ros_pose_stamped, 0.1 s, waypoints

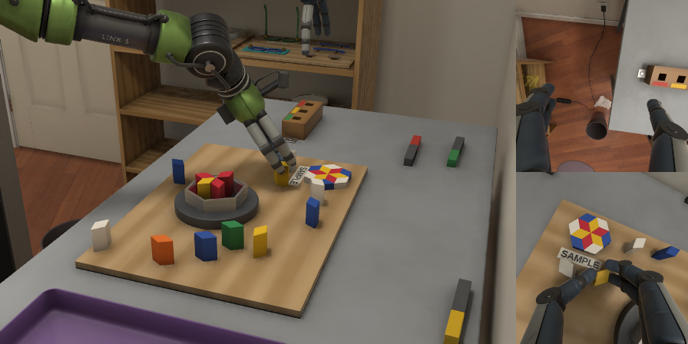R 518 111 56, 57 2 -82, 39 -89 24, 12, tips 0 -16 145, 12 12 146, -12 15 146. L 433 585 147, 7 7 -99, 2 -100 -7, 126, tips 0 75 145, 12 -74 147, -12 -74 147. Camera 816 -798 491, -32 84 -43, 94 35 0
right_pose: {position: {x: 0.5181, y: 0.1110, z: 0.0555}, orientation: {x: 0.926, y: 0.229, z: 0.294, w: 0.060}}
right_gripper: {position: 0.0122}
right_thumb: {thumb_x: 0.0000, thumb_y: -0.0159, thumb_z: 0.1446}
right_index: {index_x: 0.0115, index_y: 0.0122, index_z: 0.1456}
right_middle: {middle_x: -0.0115, middle_y: 0.0147, middle_z: 0.1464}
left_pose: {position: {x: 0.4333, y: 0.5845, z: 0.1465}, orientation: {x: -0.999, y: -0.006, z: -0.037, w: 0.037}}
left_gripper: {position: 0.1261}
left_thumb: {thumb_x: 0.0000, thumb_y: 0.0752, thumb_z: 0.1454}
left_index: {index_x: 0.0115, index_y: -0.0741, index_z: 0.1465}
left_middle: {middle_x: -0.0115, middle_y: -0.0741, middle_z: 0.1465}

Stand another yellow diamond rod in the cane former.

right_pose: {position: {x: 0.5123, y: 0.0957, z: 0.0992}, orientation: {x: 0.925, y: 0.231, z: 0.295, w: 0.060}}
right_gripper: {position: 0.0084}
right_thumb: {thumb_x: 0.0000, thumb_y: -0.0138, thumb_z: 0.1444}
right_index: {index_x: 0.0115, index_y: 0.0112, index_z: 0.1455}
right_middle: {middle_x: -0.0115, middle_y: 0.0134, middle_z: 0.1466}
left_pose: {position: {x: 0.4334, y: 0.5841, z: 0.1469}, orientation: {x: -0.999, y: -0.006, z: -0.038, w: 0.038}}
